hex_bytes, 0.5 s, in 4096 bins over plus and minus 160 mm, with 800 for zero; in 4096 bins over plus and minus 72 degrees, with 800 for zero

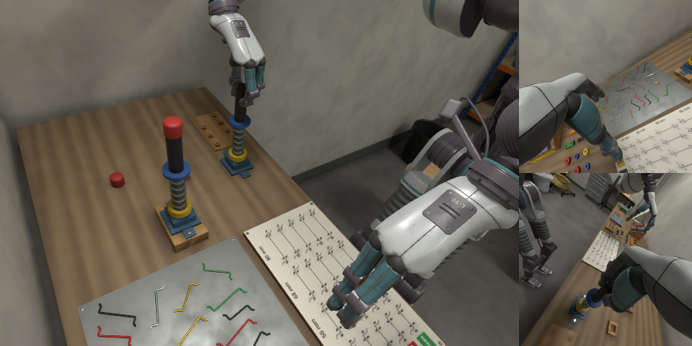R 7 416 699, 0 100 1, 51 0 -86, 15, tips 11 41 152, 34 71 153, 10 81 155. L 203 388 221, 0 100 0, 84 0 55, 119, tips 21 13 152, 30 -130 154, 6 -130 154. Base. Camera 644, 8 69 72, 99 -11 0

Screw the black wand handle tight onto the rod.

7F28098007FF7FB89CFFF84B8147EA7F881280D7FE7DE7ED800800800800800800000800800800800800800800800800800800800
